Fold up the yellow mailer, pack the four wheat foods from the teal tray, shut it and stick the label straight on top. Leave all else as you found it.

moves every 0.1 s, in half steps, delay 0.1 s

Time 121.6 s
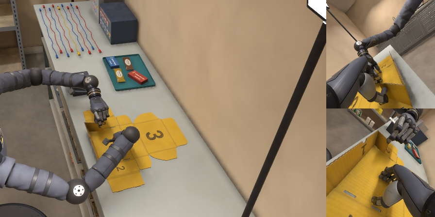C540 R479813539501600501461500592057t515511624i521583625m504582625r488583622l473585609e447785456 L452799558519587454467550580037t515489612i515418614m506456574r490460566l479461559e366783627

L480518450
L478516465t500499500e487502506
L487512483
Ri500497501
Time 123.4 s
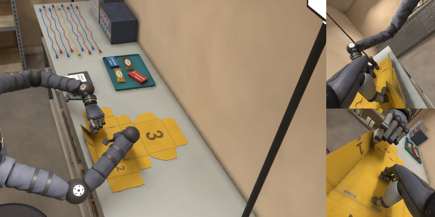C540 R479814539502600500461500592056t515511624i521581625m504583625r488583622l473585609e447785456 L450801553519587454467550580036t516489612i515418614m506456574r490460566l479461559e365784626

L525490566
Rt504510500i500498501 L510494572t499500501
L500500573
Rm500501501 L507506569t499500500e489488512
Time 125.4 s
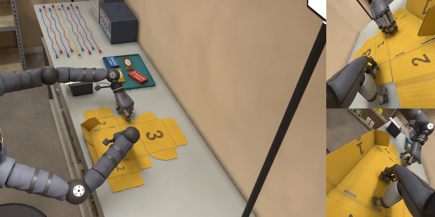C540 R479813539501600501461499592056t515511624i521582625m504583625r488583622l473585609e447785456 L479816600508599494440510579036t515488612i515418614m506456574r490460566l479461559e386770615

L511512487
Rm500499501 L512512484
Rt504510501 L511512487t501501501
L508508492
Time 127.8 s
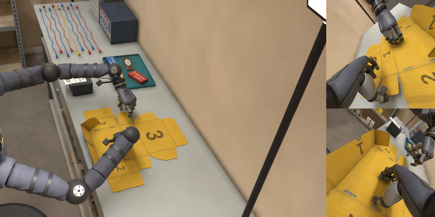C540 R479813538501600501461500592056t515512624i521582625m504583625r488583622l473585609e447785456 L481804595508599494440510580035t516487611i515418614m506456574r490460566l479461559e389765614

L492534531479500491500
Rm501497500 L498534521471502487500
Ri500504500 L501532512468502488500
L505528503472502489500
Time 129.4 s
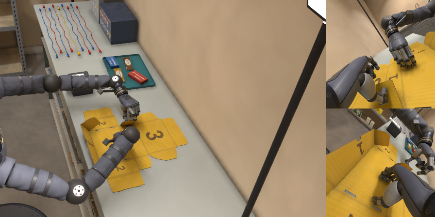C540 R479813538501600501461500592055t515512624i521582625m504581625r488583622l473585609e447785456 L489802574524584452448553566037t515489612i515418614m506456574r490460566l479461559e390776608

Rm500501500 L519550472
L514544482
L509528493
L506512500
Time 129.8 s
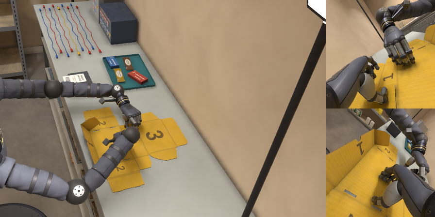C540 R479813538501600501461500592055t515512624i521582625m504582625r488583622l473585609e447785456 L492810568525584451448554566036t515488612i515418614m506456574r490460566l479461559e393780602

Rm500501501
Rt504506501
L505508505t501501501
L503494510t501502501
Rt504506500m500502501 L499478519
Rt504505500 L493462533
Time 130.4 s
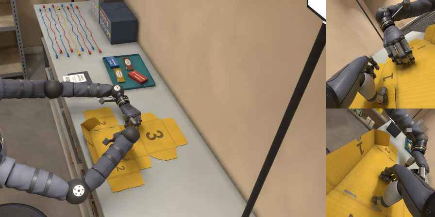C540 R479813538501600501461500592055t515512625i521582625m504582625r488583622l473585609e447785456 L492809569525584452448553567036t515488612i515418614m506456574r490460566l479461559e393780602

L488460545
L484470554
L481484559e482484530
Rm499503501 L476496561e478492531
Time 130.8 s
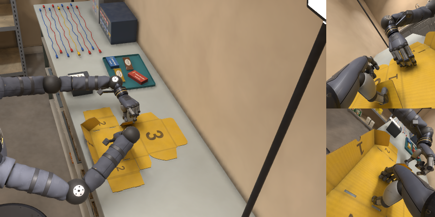C540 R479813538501600501461500592055t515512625i521582625m504582625r488583622l473585609e447785456 L488801578525584452448554566037t516489613i515418614m506456574r490460566l479461559e389777610

L470502564e472498533
Rt503504500 L458502564e458504543
L447498563501502502500
L441504554505504505500
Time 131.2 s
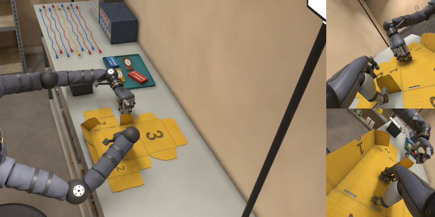C540 R479813538501600501461500592055t515512624i521582625m504582625r488583622l473585609e447785456 L479799591525584452448554566037t516489613i515418614m506456574r490460566l479461559e380777619

L442512545514508506500
Rt504504500i501504501 L443524535521512509500
Rm500504501 L444534528528514511500
L444538524530516512500
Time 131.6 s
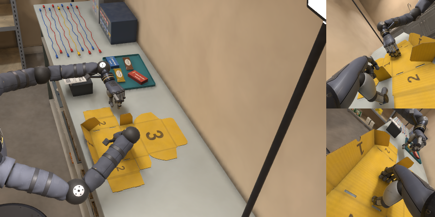C540 R479813538501600501461499592055t515512624i521582626m504582625r488583622l473585609e447785456 L465802601519590461450543576037t516489613i515418614m506456574r490460566l479461559e370776626

Rm500504500 L444536524530516512500
L444538524528516511500e463482525
L444538524528514511500e465488522
L454532519524512510500e469492517
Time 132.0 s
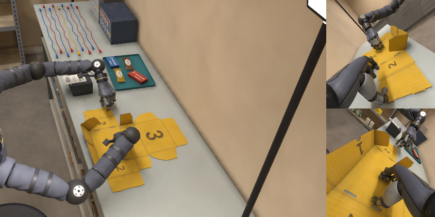C540 R479813538501600502461499592057t515512624i521582626m504585625r488583622l473585609e447785456 L452809606508598481457521588037t516489613i515418614m506456574r490460566l479461559e363774632

Rm500499500 L465530514519510509500
Rt503504501i500505500m500498500 L486530508
Rm500497500 L501532502
L508526498
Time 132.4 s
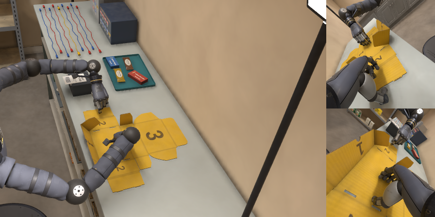C540 R479813538501600502461499592057t515512624i521582626m504585625r488583622l473585609e447785456 L444814609504600492462509592037t516489613i515418614m506456574r490460566l479461559e360773633

Ri500505500 L507516496
Rt503504500m500498500 L510514491t499499500
L513514486
L514512484
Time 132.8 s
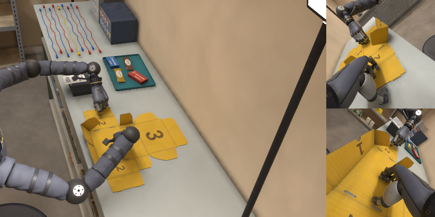C540 R479813539501600501461500592056t515511624i521581625m504583625r488583622l473585609e447785456 L445817607504600492461508592037t515489612i515418614m506456574r490460566l479461559e360775632

Ri501506500 L512512484
Rm501498500 L511508488
L509504493
Ri500507500 L507496496498502501500
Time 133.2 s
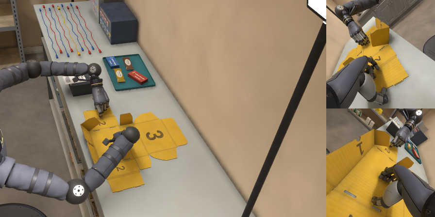C540 R479813539501600501461500592057t515511624i521581625m504583625r488583622l473585609e447785456 L446816605503600493461508592037t515490612i515418614m506456574r490460566l479461559e361775632

Ri500507500m500498500 L508486498
Ri500507500 L510476497
Rm500497500 L510470493
L511468487
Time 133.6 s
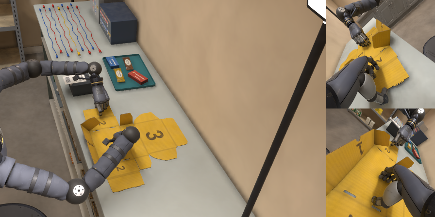C540 R479814539501600501461500592057t515511624i521582625m504583625r488583622l473585609e447785456 L446813605503600492462508592038t515490613i515418614m506456574r490460566l479461559e362773632

Rt503505501i500508501 L514468482t500497500
L516470477t500496499
Rm500497501 L518474474e512484497
Rm500500501 L516482475
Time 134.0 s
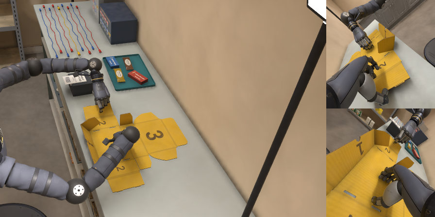C540 R479813539501600501461500592055t515511625i521581625m504581625r488583622l473585609e447785456 L447805602503600493462508592039t515492614i515418614m506456574r490460566l479461559e364770632

Rm500502500 L515490479t499494498
L513498486t499494498
Lt499494498
Lt499495498
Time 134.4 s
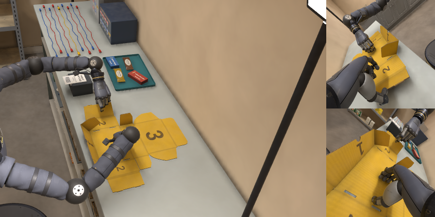C540 R479813539501600501461500592055t515512625i521582626m504581625r488583622l473585609e447785456 L448802600503600493462508592038t515490613i515418614m506456574r490460566l479461559e365769632

Ri501508500 L509510493
hold
Rt504504500i501509500
hold
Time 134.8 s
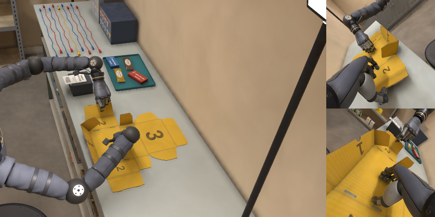C540 R479813539501600501461500592055t515512625i521582626m504582625r488583622l473585609e447785456 L448802599504600493462508592036t515488611i515418614m506456574r490460566l479461559e365769632

L505514505
L498520521
L493526535494500500500t500497501
Rt503503500 L491528542489500497500t500500501
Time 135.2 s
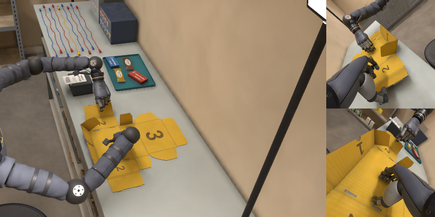C540 R479813538501600501461500592055t515513624i521583625m504583625r488583622l473585609e447785456 L447804602504600492462508592034t515486611i515418614m506456574r490460566l479461559e363770632

Rt503502500 L491528536481500493500t501503501
L494526524472500489500
Rt503502500 L499526517468500488500
Ri500507499 L501528512467500486500t500501500
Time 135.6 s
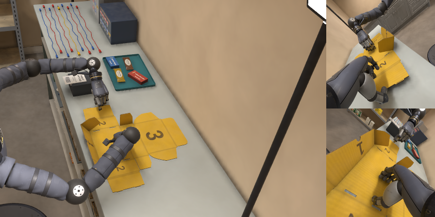C540 R479813538501600501461499592055t515512624i521583625m504583625r488583622l473585609e447785456 L445808607508598480463522590035t515488612i515418614m506456574r490460566l479461559e359775633

Rt503501500m499499500 L506522500467500486500
Rt503501501i500507500 L513514488470500488500e498526492
R499542498i500504500 L516500477474500491500
Rm500501501 L518488474479500493500
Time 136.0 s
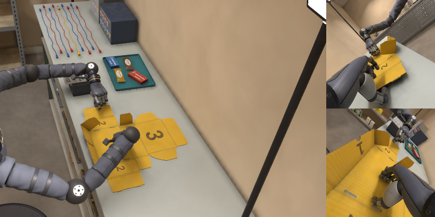C540 R479814539501600501461500592057t515511624i521584625m504581625r488583622l473585609e447785456 L446811606518589457466546582036t515489612i515418614m506456574r490460566l479461559e357782632

L516476477486500496500
Ri500504501 L514468482491500496500
Rt503503501i500503501m500502501 L513454480
L518440474
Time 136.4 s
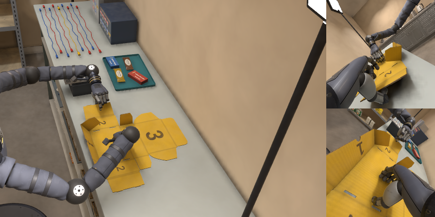C540 R479814539501600501461500592057t515511624i521584625m504581625r488583622l473585609e447785456 L448805600522582447469557576037t515489612i515418614m506456574r490460566l479461559e358783631

L523432462
Ri501502501m500503501 L528432451t499500500
L533436439e526472497
L536446429t499499500
